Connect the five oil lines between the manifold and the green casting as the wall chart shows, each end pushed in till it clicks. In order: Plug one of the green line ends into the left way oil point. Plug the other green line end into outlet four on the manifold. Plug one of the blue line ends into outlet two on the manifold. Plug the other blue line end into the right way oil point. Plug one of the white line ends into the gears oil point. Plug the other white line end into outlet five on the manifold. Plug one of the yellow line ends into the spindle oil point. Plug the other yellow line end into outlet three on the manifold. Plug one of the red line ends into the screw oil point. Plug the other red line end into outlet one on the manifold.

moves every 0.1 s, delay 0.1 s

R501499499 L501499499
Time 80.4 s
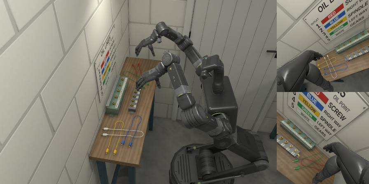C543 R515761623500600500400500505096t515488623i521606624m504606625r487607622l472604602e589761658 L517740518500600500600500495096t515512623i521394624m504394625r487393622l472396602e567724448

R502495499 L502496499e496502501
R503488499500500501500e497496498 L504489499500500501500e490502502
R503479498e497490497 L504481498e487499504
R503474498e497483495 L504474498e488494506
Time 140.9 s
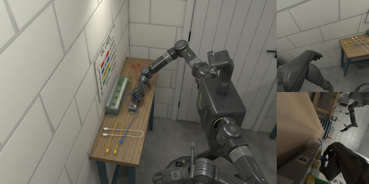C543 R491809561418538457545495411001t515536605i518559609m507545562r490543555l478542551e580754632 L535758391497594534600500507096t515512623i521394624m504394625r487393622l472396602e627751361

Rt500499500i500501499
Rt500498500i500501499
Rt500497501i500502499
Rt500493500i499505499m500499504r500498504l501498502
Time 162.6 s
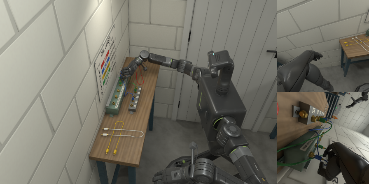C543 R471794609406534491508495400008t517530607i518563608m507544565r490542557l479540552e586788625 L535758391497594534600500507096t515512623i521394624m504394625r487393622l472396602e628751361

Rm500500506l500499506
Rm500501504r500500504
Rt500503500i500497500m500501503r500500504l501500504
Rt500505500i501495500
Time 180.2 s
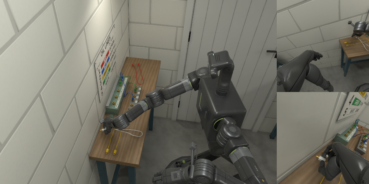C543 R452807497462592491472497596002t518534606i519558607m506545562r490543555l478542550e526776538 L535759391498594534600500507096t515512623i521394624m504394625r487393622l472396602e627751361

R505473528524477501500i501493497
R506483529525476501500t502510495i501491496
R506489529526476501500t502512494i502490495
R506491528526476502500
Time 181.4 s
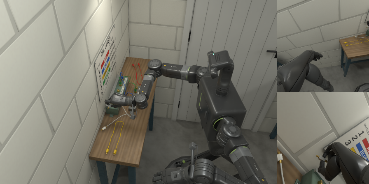C543 R458790534437568537423439482002t518534606i519558607m506545562r490543555l478542550e535762598 L535758391498594534600500507096t515512623i521394624m504394625r487393622l472396602e628751361

R507493531525475501500t502515491i502487493
R506492531525476501500t502517490i503486492
R506493531525476501500t503518489i502484490
R506492533526475501500t504518490
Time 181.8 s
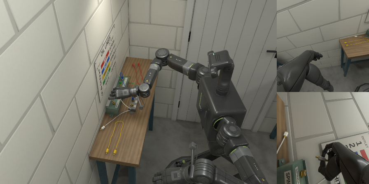C543 R460787546422553535439453436001t517535605i521557607m506545562r490543555l478542550e551754616 L535759391498594534600500507096t515512623i521394624m504394625r487393622l472396602e628751361

R506493533525475501500t504519490i502483490
R505496532525476502500
R504506528522478501500
R503516523518482501500
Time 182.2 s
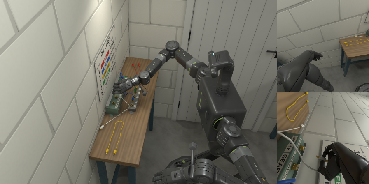C543 R462784559411539523468482407001t518535606i519558607m506545562r490543555l478542550e566749626 L535758391497594534600500507096t515512623i521394624m504394625r487393622l472396602e628751361

R501522513511489500500t502517490i503483490
R500523505t502513493i502487493
R500515500t501508496i501491496m500501499
R500506500500500500500
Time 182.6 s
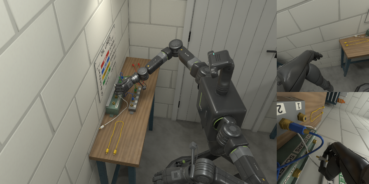C543 R463793564408537516481495402001t517535606i518558607m506545562r490543555l478542550e568752627 L535758391497594534600500507096t515512623i521394624m504394625r487393622l472396602e628751361

hold
Rm500499501
hold
hold
hold
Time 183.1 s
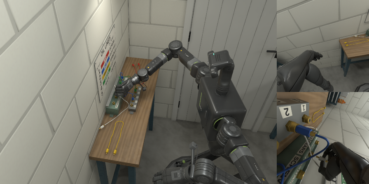C543 R463794564408537516481495402002t517534606i518557607m506545562r490543555l478542550e568752627 L535758391497594534600500507096t515512623i521394624m504394625r487393622l472396602e628751361

R499500500
R499500499
hold
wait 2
R500505499501500500500
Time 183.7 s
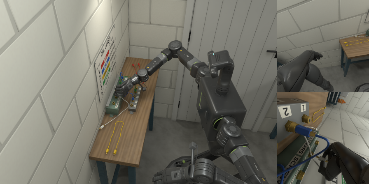C543 R462794564408537516481495402002t517534606i518557607m506545562r490543555l478542550e568752627 L535758391497594534600500507096t515512623i521394624m504394625r487393622l472396602e628751361

R501510498502500500500
R501511499
R500508500501500500500
R500505501
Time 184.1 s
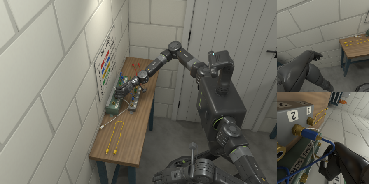C543 R463797563408536516481497402002t516534606i518557607m506545562r490543555l478542550e567754627 L535758391497594534600500507096t515512623i521394624m504394625r487393622l472396602e628751361

Rt503512495i502490495
Rt503513493i502488493
Rt504515492i503486492
R499503502t504518490i503484490
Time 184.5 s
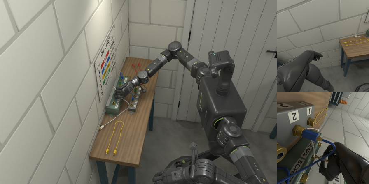C543 R463797563408536516481497402001t516535606i518557607m506545562r490543555l478542550e567754627 L535758391497594534600500507096t515512623i521394624m504394625r487393622l472396602e628751361

R500499501t505520489i504482489
R500495500
R500495500
Rt503515491i503485491
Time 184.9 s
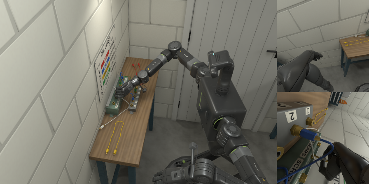C543 R463796563408536517481497402001t517535606i518557607m506545562r490543555l478542550e567753627 L535758391498594534600500507096t515512623i521394624m504394625r487393622l472396602e628751361

R500499501t502511494i502489494m500501499
Rt502508496i501491496
Rt502509496
Ri502492496m500500501
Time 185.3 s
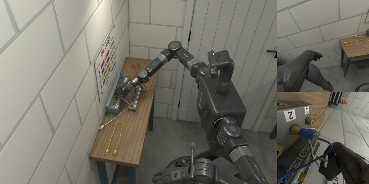C543 R463796563408536517481497402002t517534606i518557608m506546562r490543555l478542550e567753627 L535758391497594534600500507096t515512623i521394624m504394625r487393622l472396602e628751361

hold
R499501502
R498504504500500501500
R499505503
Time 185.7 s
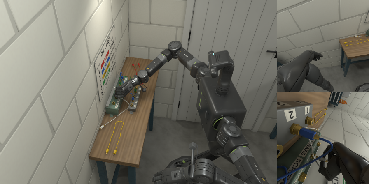C543 R462796564408536517481497402002t517534606i520557608m506546563r490543555l478542550e567754627 L535758391497594534600500507096t515512623i521394624m504394625r487393622l472396602e628751361

R500505501
R500503501
R499502501
Rt503512494i501490494
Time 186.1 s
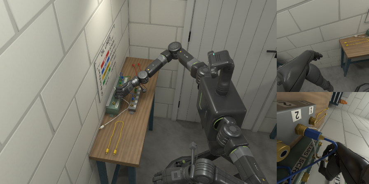C543 R463798564408535517481497402002t517534606i520557608m506546563r490543555l478542550e567755627 L535758391497594534600500507096t515512623i521394624m504394625r487393622l472396602e628751361

Rt503514492i502488493
Rt503516490i502486491
R500502501t503518490i501484490
R500503502t503519489i500481488
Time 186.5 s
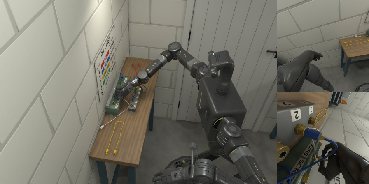C543 R462798563408535517481497402001t517536606i520558607m506546563r490543555l478542550e567755627 L535759391498594534600500507096t515512623i521394624m504394625r487393622l472396602e628751361

R500503502
R500503501
hold
hold
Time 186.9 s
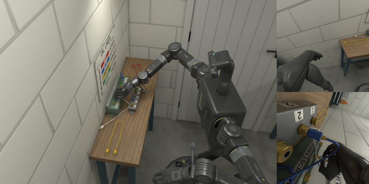C543 R463798564408535517481497402001t517536606i519558608m506546563r490543555l478542550e567756627 L535758391497594534600500507096t515512623i521394624m504394625r487393622l472396602e628751361

hold
R499502501498499500500t505523485i505479485
R499503501t505523484i505478484
R500505501499500500500t505524484
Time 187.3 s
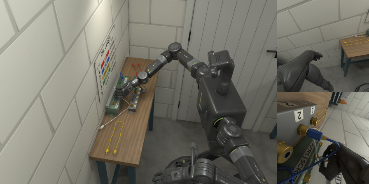C543 R462799564408535515482495402001t516536605i518558607m506546563r490543555l478542550e568757627 L535758391497594534600500507096t515512623i521394624m504394625r487393622l472396602e628751361

R500508501
R499511502
R499513502
R498511502
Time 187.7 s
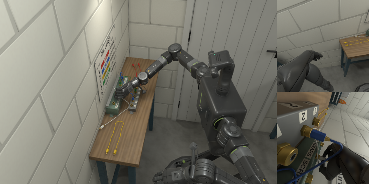C543 R462800564407535516481495402000t515537605i518558607m506546563r490543555l478542550e568759627 L536758391497594534600500507096t515512623i521394624m504394625r487393622l472396602e628751361

R498511502
R499511502t506523485i506477483
R500511502
R501512503
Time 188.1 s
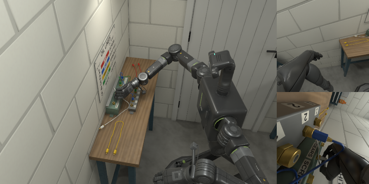C543 R462801564407534516481495402000t514537604i518558608m506546563r490543555l478542550e568759627 L535759391497594534600500507096t515512623i521394624m504394625r487393622l472396602e627751361

R501512504
R500513504
R499512504
R500506502e499497500
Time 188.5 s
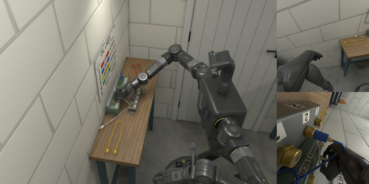C543 R462801564407535516481494402000t514537604i518558608m506546563r490543555l478542550e568760627 L536759391497594534600500507096t515512623i521394624m504394625r487393622l472396602e627751361

R500501501e498491500
R500498500
R500497499
R501497500
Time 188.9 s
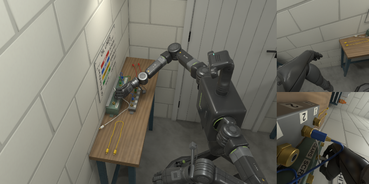C543 R462800564408536516481495402000t515537605i518558608m506546563r490543555l478542550e567757627 L535758391498594534600500507096t515512623i521394624m504394625r487393622l472396602e627751361

Rt505521487i505478485
Rt504517490i504481488m500500499
Rt505520488i505479486
R500498500t504516491i504483489m500499500
Rt501506497i501493497m500500501
Rt500499500i500500501
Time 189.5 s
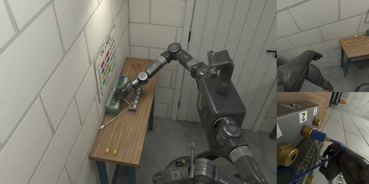C543 R462800564408535516481495402000t516536605i518558608m506545562r490543555l478542550e567757627 L535758391498594534600500507096t515512623i521394624m504394625r487393622l472396602e628751361

Rt500499500i500501500
Rt500499499i500502499
Rt499498500i500502499
Rt499494501i499505499m500499501r500499501l500499501
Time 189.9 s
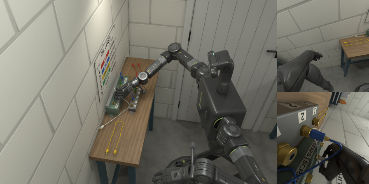C543 R462800564408535516481495402005t516533605i518561608m506545563r490543555l478542550e567756627 L535758391497594534600500507096t515512623i521394624m504394625r487393622l472396602e628751361

Rt500493501i499506499m500499505r500497503l501497503
Rt501496501i499504500m500500506r500499505l500499504
Rt502499500i500501500m500500506r500499504l501499503
R502499500m500500505r500499507l501500505
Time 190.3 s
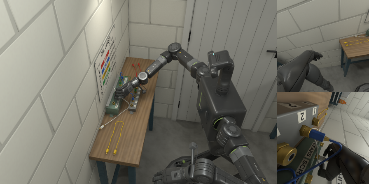C543 R462800564408535516482495402012t517528606i517566608m506545570r490541560l478540555e567756627 L535758391497594534600500507096t515512623i521394624m504394625r487393622l472396602e628751361

R512494498m500499505r500499505
R522486496499500500500r500500504l500500504
R528470493497503500500
R527461490493506499500r500500501
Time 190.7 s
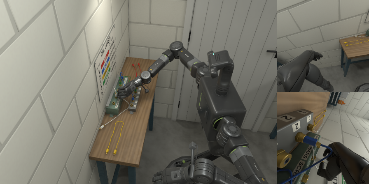C543 R470793562408536516480493402012t517528606i517566608m506544574r490540565l479539559e573753629 L535758391498594534600500507096t515512623i521394624m504394625r487393622l472396602e628751361

R519471483486513499500
R510487478479520498500
R502499475476523498500
R498504476475524499500e457509477
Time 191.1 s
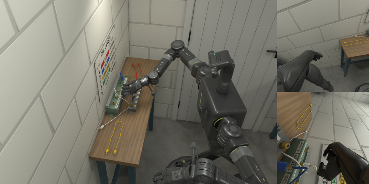C543 R476786554415544528456470415012t517528606i517566608m506544574r490540566l479539559e567754627 L535758391497594534600500507096t515512623i521394624m504394625r487393622l472396602e628751361

R497506477476524499500
R497505478476524499500
R497505478475524499500
R496505479476524499500
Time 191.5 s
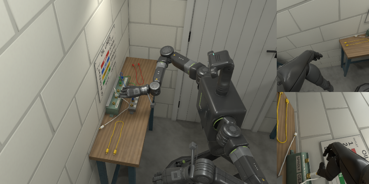C543 R475789544427558537432446451012t517528606i517566608m506544574r490540566l479539559e549759614 L535758391498594534600500507096t515512623i521394624m504394625r487393622l472396602e628751361

R494506480476524499500
R492505480476524499500e468518457
R490505481476524499500e472516457
R488505482475524498500e477517457
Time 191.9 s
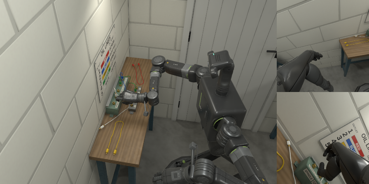C543 R473792535441572536422438498012t517528606i517566608m506544574r490540566l479539559e535767596 L535759391498594534600500507096t515512623i521394624m504394625r487393622l472396602e628751361

R486506483475524498500e482518458
R485505483476524499500
R483505484477523499500
R481505484475523499500
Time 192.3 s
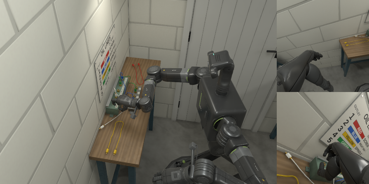C543 R467795527455585526428448546012t517528606i517566608m506544574r490540566l479539559e529775579 L535759391498594534600500507096t515512623i521394624m504394625r487393622l472396602e628751361

R479505485475524499500
R479506485476523499500
R479507485476523499500e495504461
R480510485476523499500e496501463
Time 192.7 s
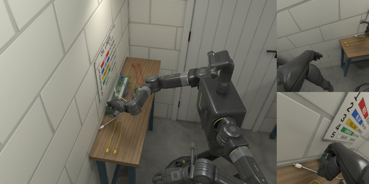C543 R458798520463592508450473582012t517528606i517566608m506544574r490540566l479539559e526779562 L535759391498594534600500507096t515512623i521394624m504394625r487393622l472396602e627751361

R481516486476522499500
R482524487478520499500
R489527493486514499500
R495525497494507500500
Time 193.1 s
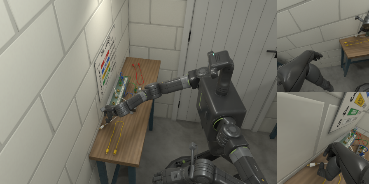C543 R451808513464593491475500597012t517528606i517566608m506544574r490540566l479539559e527781550 L535759391498594534600500507096t515512623i521394624m504394625r487393622l472396602e627751361

R499515500498502501500
R500505501499500501500
hold
hold
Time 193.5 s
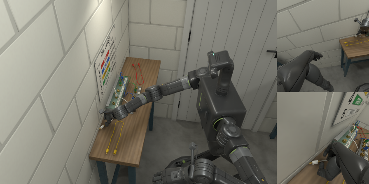C543 R451812513464592489477502597012t517528606i517566608m506544574r490540566l479539559e527783549 L535759391498594534600500507096t515512623i521394624m504394625r487393622l472396602e627751361

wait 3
R501499502
R502499502
hold
hold
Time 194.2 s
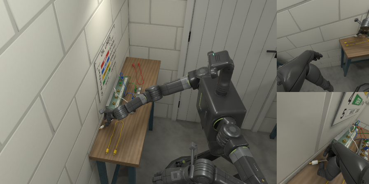C543 R451812513464593489477502597012t517528606i517566608m506544574r490540566l479539559e528783550 L535759391498594534600500507096t515512623i521394624m504394625r487393622l472396602e627751361

hold
R493508498500501500500
R487517495
R487521494500501500500
R490520496
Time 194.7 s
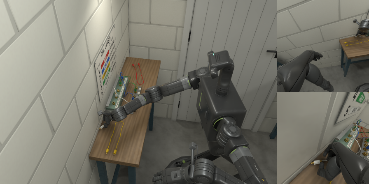C543 R447818511464593490478502598012t517528606i517566608m506544574r490540566l479539559e528783544 L535759391498594534600500507096t515512623i521394624m504394625r487393622l472396602e627751361

R495517498
R499513500
R501507501
hold
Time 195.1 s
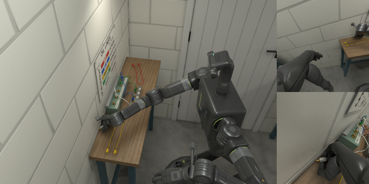C543 R445824511464593490479502598011t517528606i518566607m506544574r490540566l479539559e529784542 L535759391498594534600500507096t515512623i521394624m504394625r487393622l472396602e627751361

hold
R501501501
Rt500502501i500498501
Rt500505501i500496501
hold
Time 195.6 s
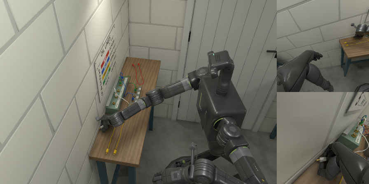C543 R445823511463592490479502598009t517530607i518564608m506544574r490540566l479539559e529784542 L535759391498594534600500507096t515512623i521394624m504394625r487393622l472396602e627751361

Ri500495500
Rt500500499i500498499
Rt500504497i501495497m500500498r500500498l500500498
Rt501508496i502492496m500500497r500500497
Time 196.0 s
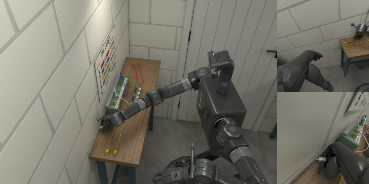C543 R445824511463593490479502598006t518532606i518561607m506544573r490540565l478539559e529784542 L535759391498594534600500507096t515512623i521394624m504394625r487393622l472396602e627751361

Rt501508496i502491496m500500497l501500497
R501500501t501508497m500500497r500500497
R504497499499495500500m500500497r500500497l501501498
R507494496499488500500t500506498i500495499m500500497l501501498
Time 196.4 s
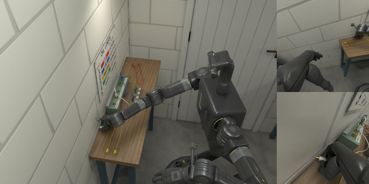C543 R446824510464593489476503597002t518534606i519558606m506544569r491540561l479540556e529785543 L535759391498594534600500507096t515512623i521394624m504394625r487393622l472396602e627751361

R510494494499479500500t500503499i500497500m500500497r500500497l500500498e502509530
R512497493499473500500t500502499i500498500m500500497l500500498e504511536
R513499492499469500500t500503498i500497499m500500497r499501497l500500498e506511538
R513500492499469500500t500503498i500498499l500501498e507510535
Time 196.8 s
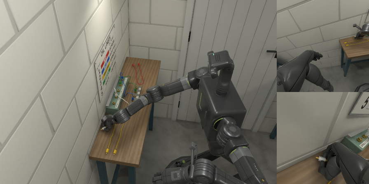C543 R451823506471592476443504582003t518534606i518559607m506544565r490540558l479540553e530789557 L535759391498594534600500507096t515512623i521394624m504394625r487393622l472396602e627751361

R511500493499474501500t500505498i501496499m500501498e506506527
R508502495499482501500t500504498r500501499l500501499e505504519
R504501497500490500500r500502499
hold
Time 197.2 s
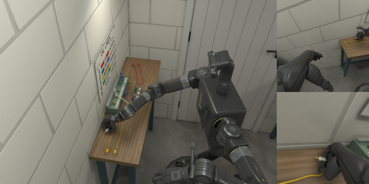C543 R454823503478592468422503563003t518534606i519558607m506545563r490542557l478541552e532791566 L535759391498594534600500507096t515512623i521394624m504394625r487393622l472396602e627751361

R500499501
hold
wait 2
Rt500502499i500498499
Rt499500500i500499500
